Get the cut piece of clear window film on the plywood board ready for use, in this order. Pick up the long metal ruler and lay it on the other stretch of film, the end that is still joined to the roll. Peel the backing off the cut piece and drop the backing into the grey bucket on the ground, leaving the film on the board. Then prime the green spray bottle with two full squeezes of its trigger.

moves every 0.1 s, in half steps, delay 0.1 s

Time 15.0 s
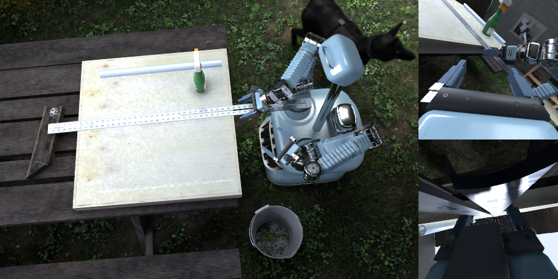C567 R516912459424565494507500400076e603889529 L547900418434515573564462566094e653902418

hold
hold
R502496501500500500460
R502496501500500500460
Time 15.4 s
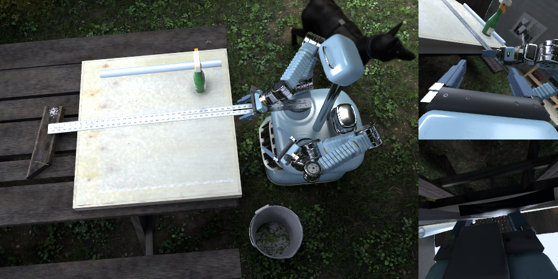C567 R516913459424565494508500400072e602889529 L547900418434515573564462566094e653902418

R502498501500500500460
R500498503500500500460
R500498503500500500490
R499498502500500500490
R500498500500500500490
hold
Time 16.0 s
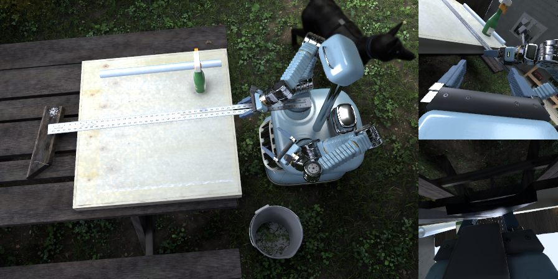C567 R516913459424565494508500400055e602889529 L547900418434515573564462566094e653902418

R502498501
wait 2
R500492503499500502500
R500486503500500503500
R499472502499500507500
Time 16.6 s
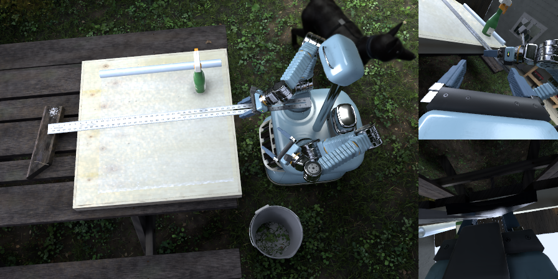C567 R516913459424565494508500400055e602889529 L547900418434515573564462566094e653902418

R499460502499500510500
R500452516498502511500
R498452533499502510500
R496466554499506507500
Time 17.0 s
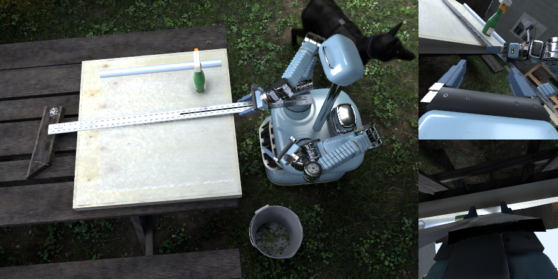C567 R516907459421561494508500400055e602889530 L547900418434515573564462566094e653902418

R493484563499508507500
R494510556499508504500
R497528537500502500500
R501538520501500496500
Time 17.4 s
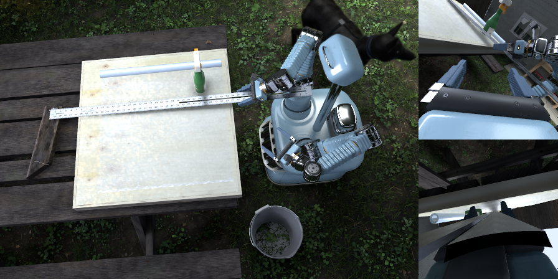C567 R515905471421561497503500400055e599889542 L547900419434515573565462566094e653902418

R503538508501502493500
R504528501499502492500
R503518503
R503506503501502496500
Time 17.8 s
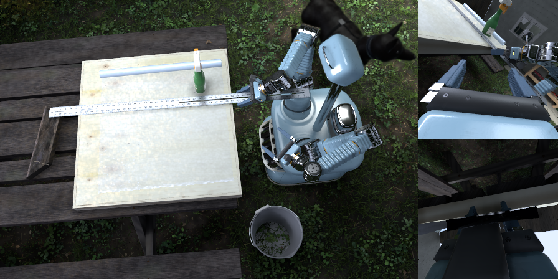C567 R515912473423563497504500400055e598890544 L547900419434515573564462566094e653902418

hold
R502498501500502497500
hold
hold
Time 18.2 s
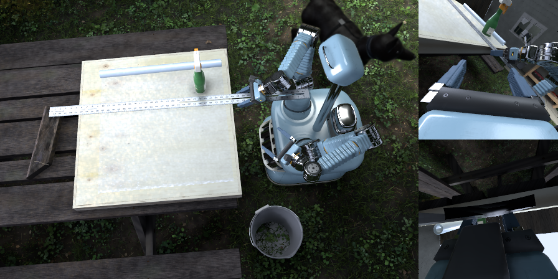C567 R515913473423564497504500400055e598890543 L547900419434515573564462566094e653902418

R500498503500500500520
hold
R502498501
hold
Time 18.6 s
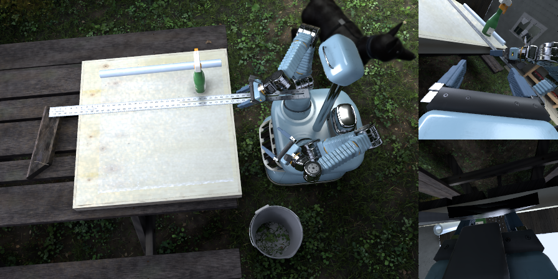C567 R515913473423564497504500400070e598890544 L547900419434515573564462566094e653902418

hold
hold
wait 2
R502492501
R504484501
